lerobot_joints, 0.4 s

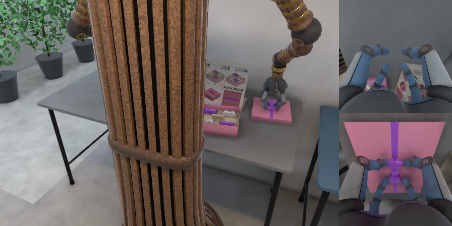R joints 47 47 -102 54 57 -58 -31, 660 -358 46, 0 0 -100, 61 79 0, 66, tips 0 -42 179, 43 0 179, 0 43 179, -43 0 179. L joints 86 44 -115 105 39 -84 -93, 502 343 189, 0 0 -100, 57 82 0, 52, tips 0 36 179, 36 0 179, 0 -36 179, -36 0 179. Torso joints 681. Base. Camera -864 -437 858, 77 38 -52, 43 -90 -3
{"right_j1.pos": 47.3, "right_j2.pos": 46.9, "right_j3.pos": -102.1, "right_j4.pos": 54.2, "right_j5.pos": 56.9, "right_j6.pos": -58.4, "right_j7.pos": -31.2, "right_grip.pos": 34, "right_thumb_x.pos": 0.0, "right_thumb_y.pos": -42.4, "right_thumb_z.pos": 178.9, "right_index_x.pos": 42.6, "right_index_y.pos": 0.0, "right_index_z.pos": 178.8, "right_middle_x.pos": -0.3, "right_middle_y.pos": 42.8, "right_middle_z.pos": 178.9, "right_ring_x.pos": -42.9, "right_ring_y.pos": -0.3, "right_ring_z.pos": 178.9, "left_j1.pos": 86.3, "left_j2.pos": 44.0, "left_j3.pos": -114.7, "left_j4.pos": 104.9, "left_j5.pos": 39.4, "left_j6.pos": -84.3, "left_j7.pos": -93.2, "left_grip.pos": 27, "left_thumb_x.pos": 0.0, "left_thumb_y.pos": 36.2, "left_thumb_z.pos": 178.8, "left_index_x.pos": 36.1, "left_index_y.pos": -0.2, "left_index_z.pos": 179.1, "left_middle_x.pos": 0.0, "left_middle_y.pos": -35.9, "left_middle_z.pos": 178.7, "left_ring_x.pos": -35.9, "left_ring_y.pos": 0.2, "left_ring_z.pos": 178.7, "t1.pos": 681.0, "forward.pos": 0.0, "left.pos": 0.0, "turn_left.pos": 0.0}

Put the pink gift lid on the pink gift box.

{"right_j1.pos": 47.4, "right_j2.pos": 46.8, "right_j3.pos": -102.1, "right_j4.pos": 54.2, "right_j5.pos": 56.6, "right_j6.pos": -58.2, "right_j7.pos": -31.0, "right_grip.pos": 30, "right_thumb_x.pos": 0.0, "right_thumb_y.pos": -36.9, "right_thumb_z.pos": 178.8, "right_index_x.pos": 37.1, "right_index_y.pos": 0.0, "right_index_z.pos": 178.8, "right_middle_x.pos": -0.3, "right_middle_y.pos": 36.8, "right_middle_z.pos": 178.9, "right_ring_x.pos": -37.4, "right_ring_y.pos": -0.3, "right_ring_z.pos": 178.9, "left_j1.pos": 86.3, "left_j2.pos": 44.0, "left_j3.pos": -114.6, "left_j4.pos": 104.8, "left_j5.pos": 39.4, "left_j6.pos": -84.3, "left_j7.pos": -93.3, "left_grip.pos": 27, "left_thumb_x.pos": 0.0, "left_thumb_y.pos": 36.3, "left_thumb_z.pos": 178.8, "left_index_x.pos": 35.6, "left_index_y.pos": -0.2, "left_index_z.pos": 178.9, "left_middle_x.pos": 0.0, "left_middle_y.pos": -36.4, "left_middle_z.pos": 178.7, "left_ring_x.pos": -36.8, "left_ring_y.pos": -0.2, "left_ring_z.pos": 179.4, "t1.pos": 681.0, "forward.pos": 0.0, "left.pos": 0.1, "turn_left.pos": 0.0}
